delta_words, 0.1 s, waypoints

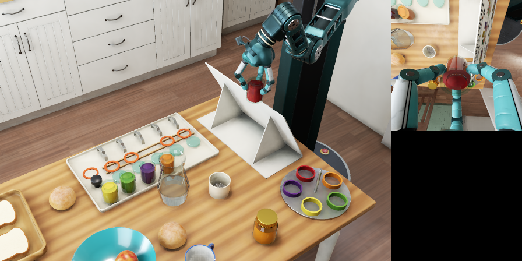R 193 792 1151, 0 100 0, 99 0 13, 49, tips 0 -33 152, 28 16 151, -29 17 152. Base. Camera 1155, 0 65 76, 100 0 0

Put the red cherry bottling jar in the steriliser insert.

R right 22 down 21 near 39 cw 5 close 14t500529486i468480481m533476480 B500500500
